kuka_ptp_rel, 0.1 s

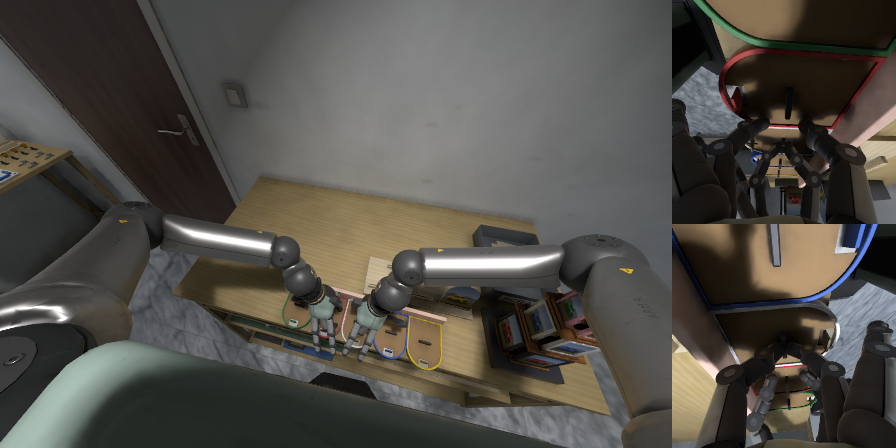R joints 73 25 -111 113 -55 -22 -5, 347 -12 33, -3 24 -97, -100 7 5, 0, tips 0 -9 144, 23 93 137, 0 8 146, -23 93 137. L joints 64 42 -104 118 -47 -22 -33, 349 58 34, -1 -38 -93, 100 -8 3, 33, tips 0 26 146, 23 -102 129, 0 -24 147, -23 -99 132. Torso joints 822. Base. Head 11 50. Camera 130 16 744, 63 12 -77, 19 -98 0

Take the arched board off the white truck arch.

R: PTP_REL {A1 0.17, A2 -0.10, A3 0.18, A4 0.23, A5 -0.32, A6 0.06, A7 0.41}
R: GRIP(0.1)
R: SET_thumb({thumb_x 0.0, thumb_y 2.9, thumb_z -2.0})
R: SET_middle({middle_x 0.0, middle_y -4.0, middle_z -4.0})
L: GRIP(40.7)
L: SET_ring({ring_x 0.0, ring_y 1.4, ring_z 0.2})
